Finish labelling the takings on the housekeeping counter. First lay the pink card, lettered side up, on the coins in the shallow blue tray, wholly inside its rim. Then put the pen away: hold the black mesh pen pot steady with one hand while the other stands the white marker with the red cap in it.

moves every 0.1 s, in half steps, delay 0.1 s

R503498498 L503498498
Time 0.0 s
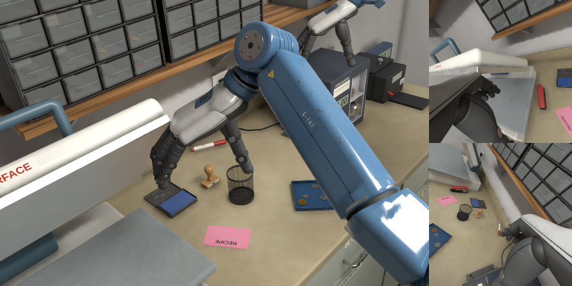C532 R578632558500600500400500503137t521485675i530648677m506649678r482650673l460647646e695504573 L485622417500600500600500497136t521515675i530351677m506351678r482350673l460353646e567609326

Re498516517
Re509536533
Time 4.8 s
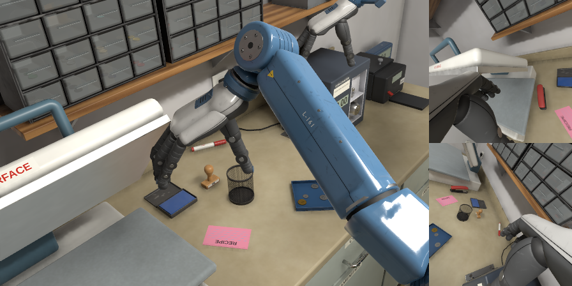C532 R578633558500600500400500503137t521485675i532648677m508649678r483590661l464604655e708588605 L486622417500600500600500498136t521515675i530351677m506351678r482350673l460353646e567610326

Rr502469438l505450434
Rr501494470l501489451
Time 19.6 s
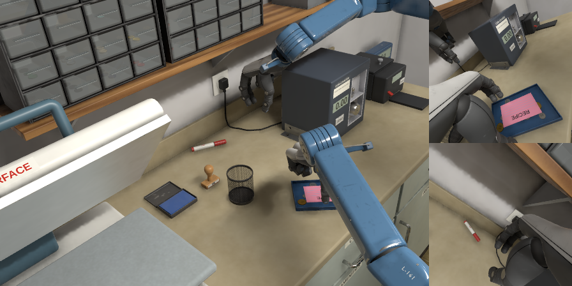C532 R522665560497600507440493580045t521534677i534599678m509600678r486557594l469556585e633593600 L556693483515598512514510401104t521496677i534371678m509371678r486443594l470445584e587662343

R474526509501510502500 L440486425515476476500
R476526511501512502500 L440488425514476475500
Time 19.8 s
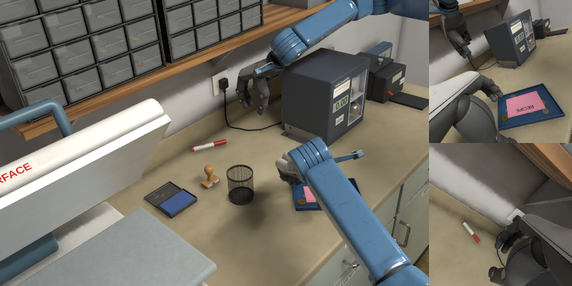C532 R519669561497600507443493582045t521534677i534599678m509600678r486557594l469556585e630595598 L550692475522595520524515404104t521496677i534371678m509371678r486443594l470445584e590663336

R474524509501512502500 L441488427515476474500
R474524509502512503500 L441490434517476475500
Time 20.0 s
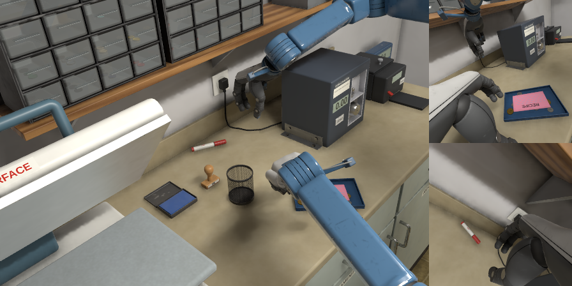C532 R516672563498600507447493584045t521534677i534599678m509600678r486557594l469556585e627596597 L544690468529592527533517407104t521496677i534371678m509371678r486443594l470445584e593664331

R473526507502510503500 L441492444517476475500
R474526509501510502500 L442496459515476476500
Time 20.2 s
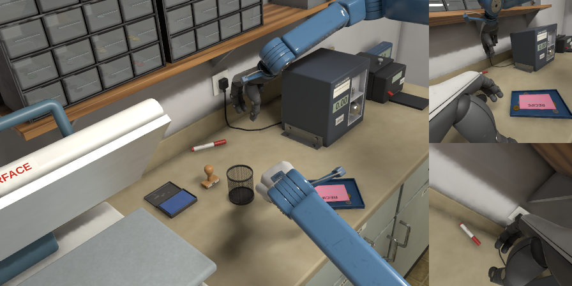C532 R513675564497600508450492587045t521534677i534599678m509600678r486557594l469556585e624598595 L538689462534587536543519412104t521496677i534371678m509371678r486443594l470445584e596665328

R474526509501512502500e461510477 L444498475515476476500e506506501
R474526509501512502500 L446500491515476476500
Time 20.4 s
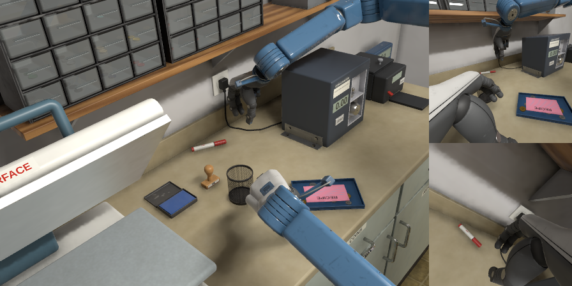C532 R510678565497600508454492588045t521534677i534599678m509600678r486557594l469556585e620598593 L531688458539581544552520417104t521496677i534371678m509371678r486443594l470445584e597666327

R474524509503510500500 L445504506515474476500
R473524510503512500500 L447506519515474476500
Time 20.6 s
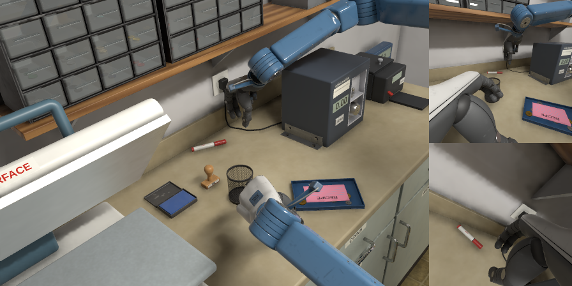C532 R507681566498600508458492590045t521534677i534599678m509600678r486557594l469556585e617600591 L525688458542575552561519423104t521496677i534371678m509371678r486443594l470445584e597667329

R474526509502512503500 L448508531515476476500
R474526509502512503500 L450510540515476476500
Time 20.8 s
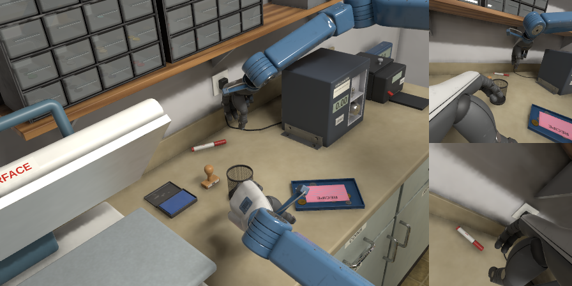C532 R504684568498600509462491592045t521534677i534599678m509600678r486557594l469556585e614601589 L519689461543567560570517430104t521496677i534371678m509371678r486443594l470445584e597669334

R474524509501510502500 L449510545516474478500
R473524507501510502500 L449512545516474478500
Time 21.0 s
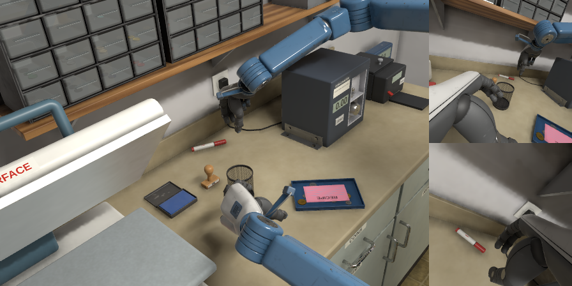C532 R501687569498600509466491594045t521534677i534599678m509600678r486557594l469556585e611603586 L514689466544559567577514437104t521496677i534371678m509371678r486443594l470445584e596671340

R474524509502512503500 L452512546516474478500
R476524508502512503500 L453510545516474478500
